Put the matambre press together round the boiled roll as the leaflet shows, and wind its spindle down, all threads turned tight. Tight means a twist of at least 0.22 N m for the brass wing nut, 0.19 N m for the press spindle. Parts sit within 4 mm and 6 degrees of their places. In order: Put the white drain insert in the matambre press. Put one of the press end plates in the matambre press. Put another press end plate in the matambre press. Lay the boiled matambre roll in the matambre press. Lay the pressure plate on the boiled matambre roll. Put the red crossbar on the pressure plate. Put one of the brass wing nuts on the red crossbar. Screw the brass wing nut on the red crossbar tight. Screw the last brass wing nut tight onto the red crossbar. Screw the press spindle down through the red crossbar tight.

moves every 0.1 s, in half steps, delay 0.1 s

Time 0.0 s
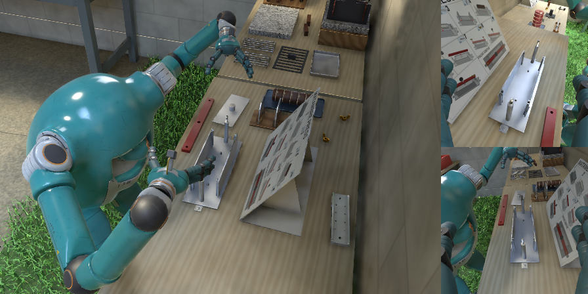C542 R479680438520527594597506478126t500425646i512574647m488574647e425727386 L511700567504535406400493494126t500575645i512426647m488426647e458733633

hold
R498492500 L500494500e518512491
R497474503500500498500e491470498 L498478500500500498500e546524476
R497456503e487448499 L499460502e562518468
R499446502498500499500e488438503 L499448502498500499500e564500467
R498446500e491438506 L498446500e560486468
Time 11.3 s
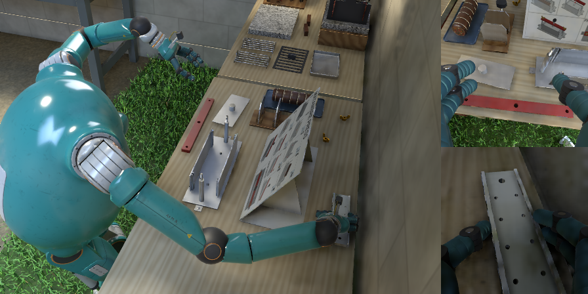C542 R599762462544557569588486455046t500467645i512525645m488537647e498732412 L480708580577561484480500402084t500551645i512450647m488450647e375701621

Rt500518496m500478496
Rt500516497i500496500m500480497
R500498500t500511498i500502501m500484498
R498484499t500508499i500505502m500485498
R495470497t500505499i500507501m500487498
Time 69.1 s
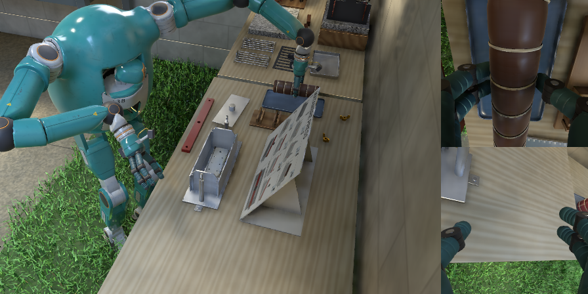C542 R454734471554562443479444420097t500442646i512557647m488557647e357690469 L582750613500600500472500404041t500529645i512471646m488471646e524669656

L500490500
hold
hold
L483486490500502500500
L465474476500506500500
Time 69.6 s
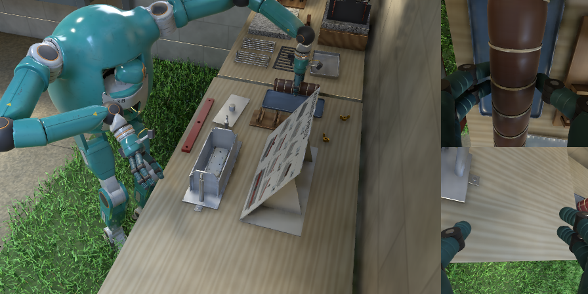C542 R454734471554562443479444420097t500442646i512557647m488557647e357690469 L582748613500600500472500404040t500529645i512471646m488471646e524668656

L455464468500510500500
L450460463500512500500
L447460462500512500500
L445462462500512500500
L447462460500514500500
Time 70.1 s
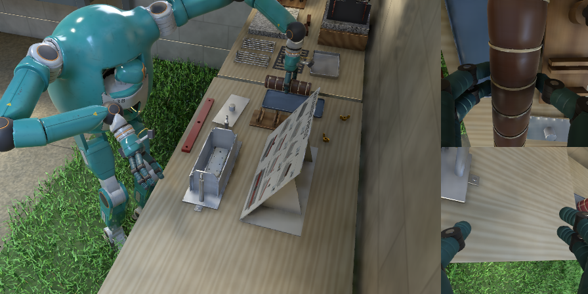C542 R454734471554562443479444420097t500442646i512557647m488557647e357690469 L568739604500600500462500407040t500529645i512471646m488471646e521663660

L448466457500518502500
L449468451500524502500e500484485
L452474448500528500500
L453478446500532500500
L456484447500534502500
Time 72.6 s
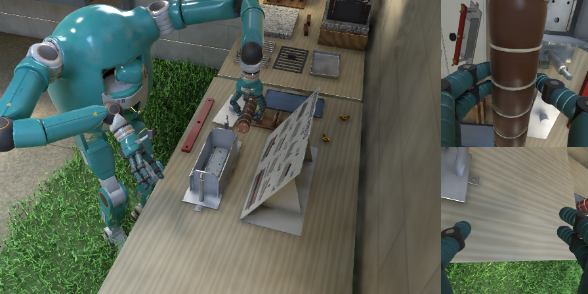C542 R454734471554562443479444420097t500442646i512557647m488557647e358690469 L526728544500600500404500527040t500529645i512472646m488471646e526662619

hold
hold
B503497500
B507492499
B511487499
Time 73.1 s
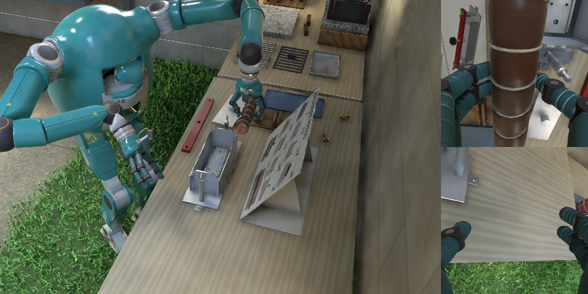C542 R454734471554561443479444420097t500442646i512557647m488557647e357690468 L526728543500600499404500528040t500529645i512472646m488471646e526662618

B515482498
B519477497
B522472497
B525469497
B527467496
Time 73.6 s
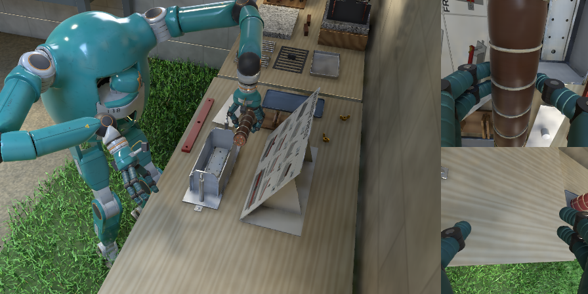C542 R451734454554562442478444420097t500442646i512557647m488557647e355690455 L523729526500600499404500528040t500529645i512472646m488471646e524662603

B528465496
B529464496
B529464496
Li500506500 B529465496
B528466496
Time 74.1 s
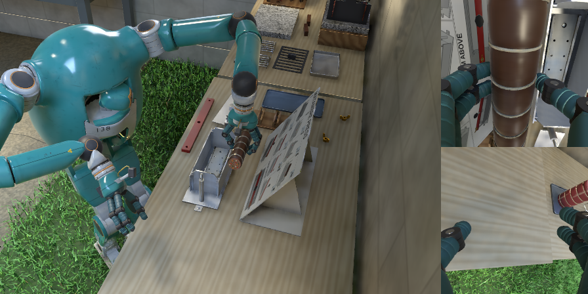C542 R445734429553562442477444420097t500442646i512557647m488557647e349690431 L519729499500600499405500530040t500529645i512472646m488471646e521662577

B525469496
B522473497
B520477497
Lt500493498i500505499m500506499 B516480498
Lm500505499 B512485498
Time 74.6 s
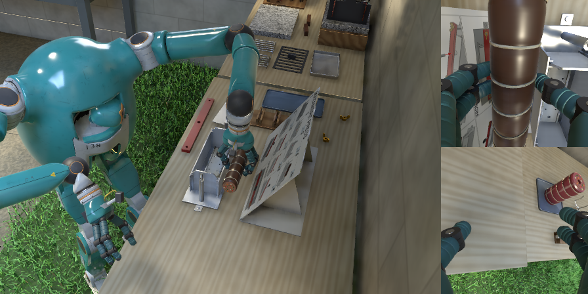C542 R440734408552562441476444421097t500442646i512557647m488557647e344690411 L515729478500600500405500531040t500529645i512471647m488471646e518662554

B508491499
Lt500494499
hold
Lt500493498
hold
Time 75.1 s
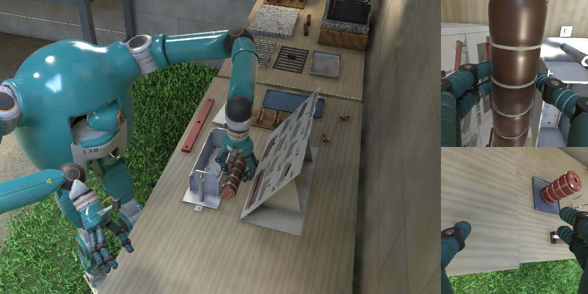C542 R440734404552562441476444421097t500442646i512557647m488557647e343690405 L514729474500600499405500531041t500530646i512471647m488471647e517662548

hold
hold
hold
hold
L485500483500506500500t500492498
L470506464500514500500m500506499
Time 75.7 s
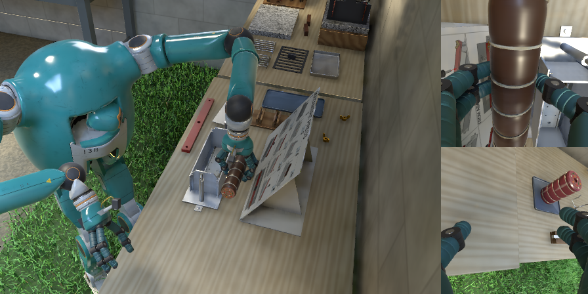C542 R440734404552562441476444421097t500442646i512557647m488557647e343690405 L514729473500600499405500532041t500529645i512471647m488471647e517662547

L456510449500522500500
L450512440500524498500
L447512437500526498500
L447514437500526500500
L446520441500526500500
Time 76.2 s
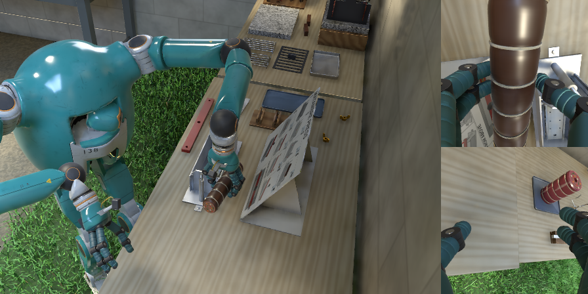C542 R439734404552562441476444421097t500442646i512557647m488557647e343690405 L501732458500600499414500551041t500529645i512471647m488471647e512666530

L447528445500524500500
L451534453500520498500e472516445
L455542462500516498500t500493498m500505499e474518455
L462550472500514500500e481524464
L466556480500512500500
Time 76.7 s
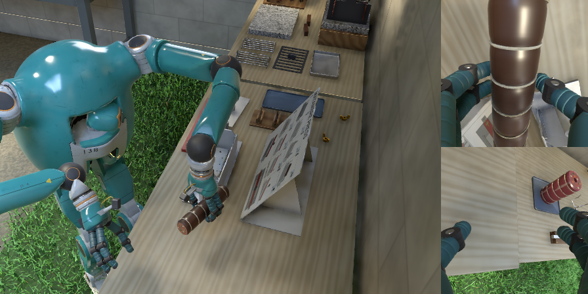C542 R439734404552562441476444421097t500442646i512557647m488557647e343690405 L488742445500600500426500567041t500529645i512471647m488471647e505672516

L469556485500510500500
L474550486498506500500
L482548492500504500500
L493542498
L498534500
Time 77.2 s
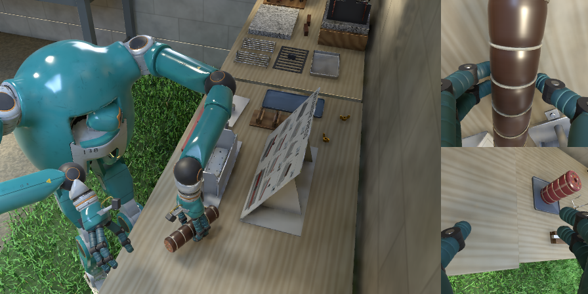C542 R439734404552562441476444421097t500442646i512557647m488557647e343690405 L481756442500600500430500572041t500529645i512471647m488471647e502679512

L500524500
L500510500
hold
L500496500
hold
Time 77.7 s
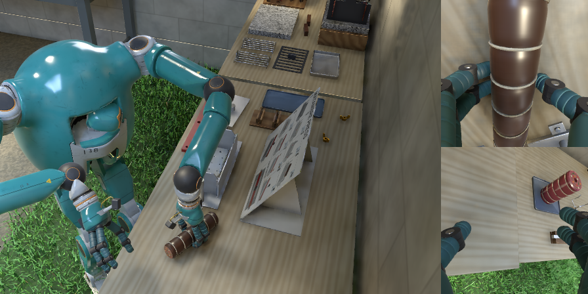C542 R439734404552562441476444421097t500442646i512557647m488557647e343690405 L481762442500600500430500572041t500529645i512471647m488471647e502682511

L500500500t500494499i500504499m500504499
Lt500498500i500501500m500501500
Lt500501500i500499500m500499500
Lt500502500i500498500m500498500
Lt500503500i500497500m500497500
Lt500504500i500496500m500496500
Lt500511499i500487499m500488499
Lt500514500i500482499m500482499
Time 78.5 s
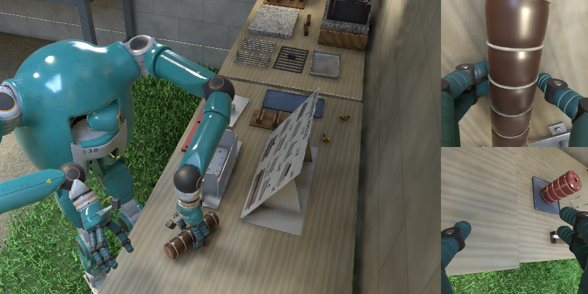C542 R439734404552562441476444421097t500442646i512557647m488557647e343690405 L481762442500600500430500572049t500533646i512467647m488467647e502682511

Li500487499m500488499
Li500495500m500495500
Li500501500
Lm500501500
Lm500501500
hold
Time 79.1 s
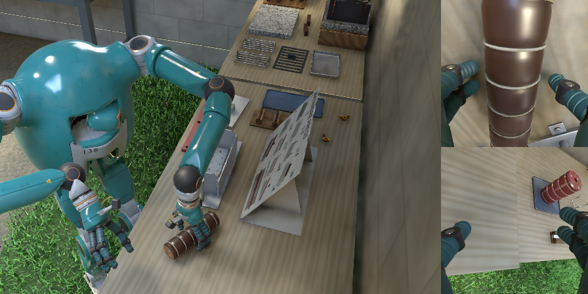C542 R439734404552562441476444421097t500442646i512557647m488557647e343690405 L481762442500600500430500572076t500547646i512454647m488453646e502682511

hold
R490500476498496515500 L500474500
R479502448495492530500 L500448500t500505500i500495500m500496500
R469502425494488541500 L500432498m500495500
R465506418495486547500 L499436496498500499500i500496500m500496500
R469502427496488540500 L502438475483502492500t500507500i500493500m500493500
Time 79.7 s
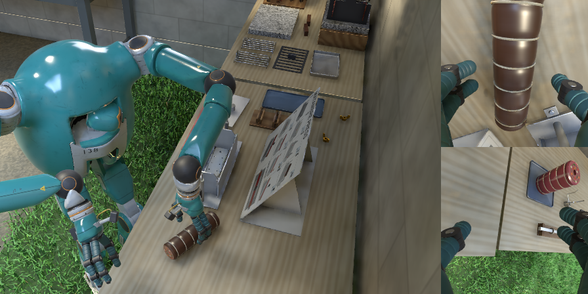C542 R434735392540571442495438422097t500442646i512557647m488557647e340685405 L481751442500600499430501572084t500551646i512450647m488450647e503677512

R479502448495490530500 L504446450471504485500t500503500i500497500m500497500
R489500472498494517500 L507450428459504477500t500505500i500495500m500495500
L507452414452506473500
L507454412448506474500e487476491
L508460416450506475500e487484489
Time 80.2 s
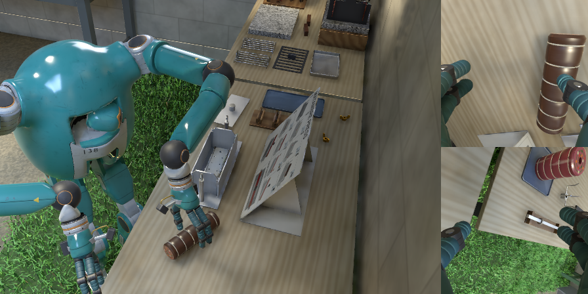C542 R429735382529577443512438422097t500442646i512557647m488557647e340681405 L483737423518592466437537568096t500557646i512444647m488444647e501669512

L506466433460506479500e491498490
R500502500 L504478451471504485500
L504488474483502492500
hold
L500500500
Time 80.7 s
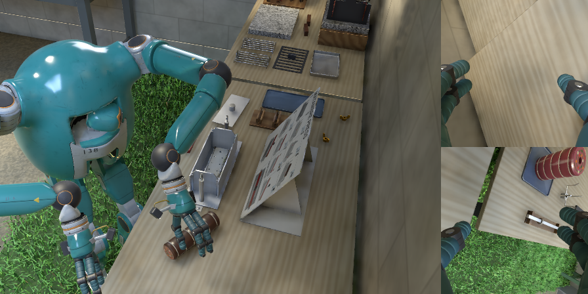C542 R430736382529577443512438423097t500442646i512557647m488557647e340681405 L485730409528577442446562556097t500558646i512444647m488444647e499668510

hold
B500500501
B498500510
B495501526
L500500502 B491501543
B488502556
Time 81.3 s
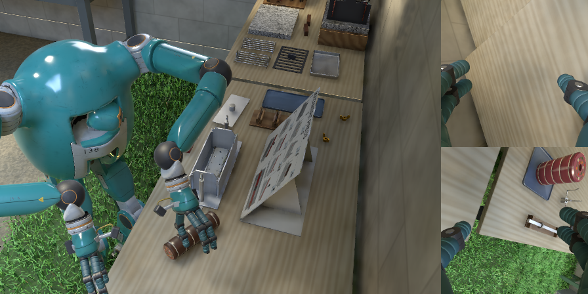C542 R437736386532577445516438423097t500442646i512557647m488557647e348681404 L491731416531577444443562553097t500558646i512444647m488444647e500668520

B487502562
B487501563
B488501557
B491501546
B494501531
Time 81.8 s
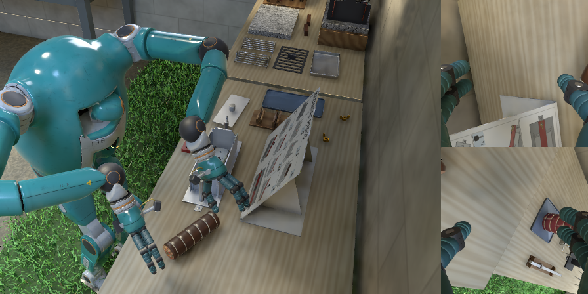C542 R462735405542577452531438428097t500442646i512557647m488557647e370681404 L509731445542576451433563540097t500558646i512444647m488444647e497668545

B498500513
hold
R500502498500500500500
hold
hold
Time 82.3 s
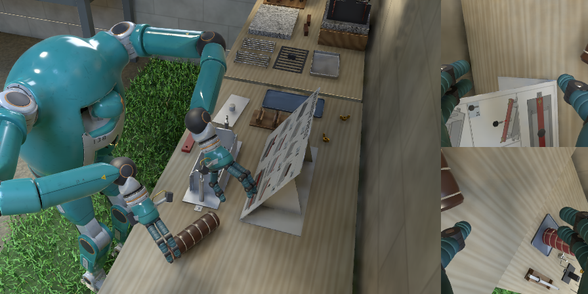C542 R469736410545577454535438430097t500442646i512557647m488557647e376681404 L513731453545577454431562537097t500558646i512444647m488444647e496668553

hold
hold
hold
L500510500
L500522502
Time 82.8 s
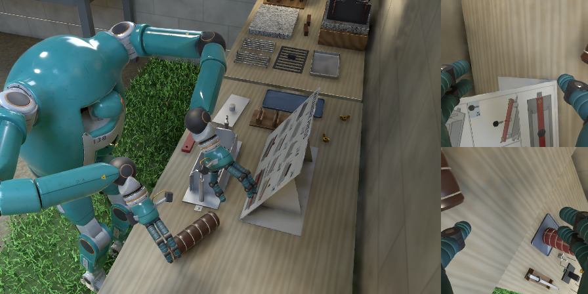C542 R469736410545577454535438430097t500442646i512557647m488557647e376681404 L513731453545576454431563536097t500558646i512444647m488444647e496668553

L500526502
L502518500
L500510500
L500504500
hold
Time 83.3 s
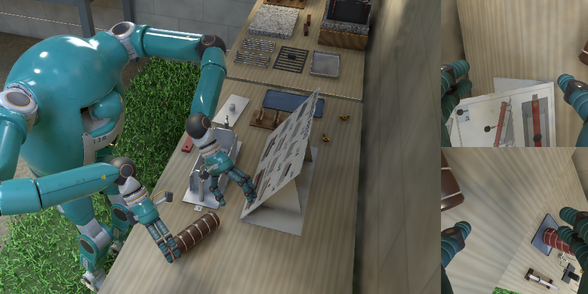C542 R469736410545577454535438430097t500442646i512557647m488557647e376681404 L513735453545576454431563536097t500558646i512444647m488444647e496671552

hold
R509516496500496500500 L497526503500492500500
R519534493500490500500 L495550503500484500500
R523544492500486500500 L495558503500484500500
R523544492500486498500 L496550501500488500500
R516540496 L499548502500492500500
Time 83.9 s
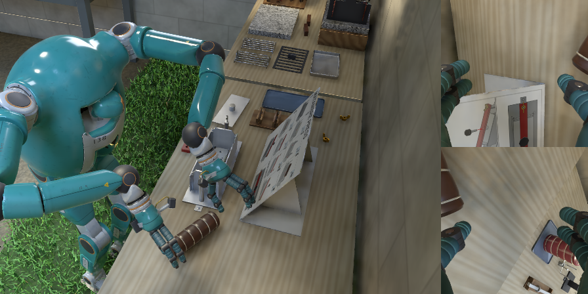C542 R472742409548577457540438432097t500442646i512557647m488557647e377684404 L512744454548577458428562530097t500558646i512444647m488444647e495676549

R510536498500496500500 L498540500
R504532499 L500522500
R500530500500498500500 L500508500
R500518500
hold
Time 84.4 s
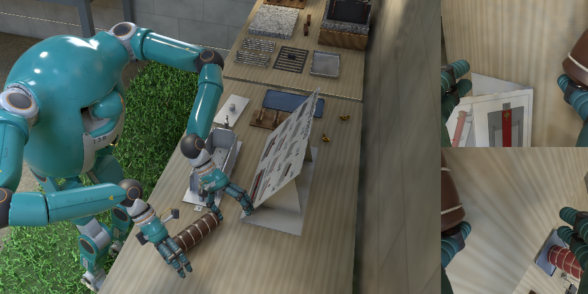C542 R475752408550577459543438435097t500442646i512557647m488557647e378690405 L512752454550577460427562528097t500558646i512444647m488444647e494681547

hold
R504500507500502500500 L496500493500502500500
R507500513 L492500485500504500500
R509498512502502500500 L492500485
R506498509 L493500487
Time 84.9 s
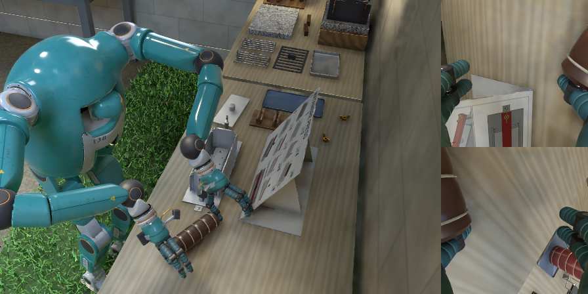C542 R475752409549577459542438434097t500442646i512557647m488557647e380690405 L512752453549577459427562529097t500557646i512444647m488444647e494681547

R509498510e509496502 L491500488
R509498512e509496502 L489500488t500501500
R509498512e509500502 L489500488t500502499
R509498512 L489500488
R510498514503500497500 L489500488
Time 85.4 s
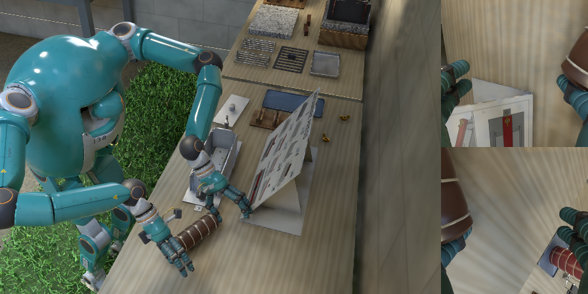C542 R476752410549577459543438434096t500443646i512557647m488557647e381690406 L511752452549577459428562531096t500557646i512444647m488444647e493681545

R510498514t500498499 L486500487497498503500
R512498514 L486500487t500502500
R512498514t500497499 L486500487
R512498516 L486498485496498501500t500502500
R510498516503500495500t500496500 L486498485
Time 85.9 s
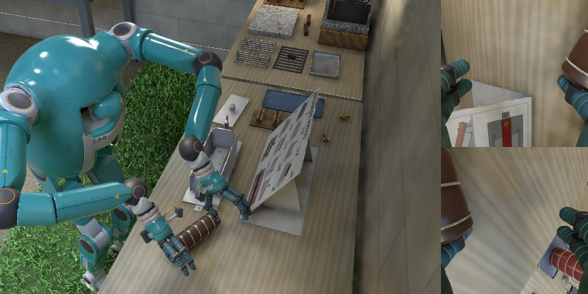C542 R477753411549577459543438435096t500443645i512557647m488557647e382690406 L510752451548577458428562531097t500558645i512444647m488444647e493681545

R510498516 L486500485
R512498516 L486498485t500502500
R510498516505502497500 L486498487
Rt500495499
Lt500502499
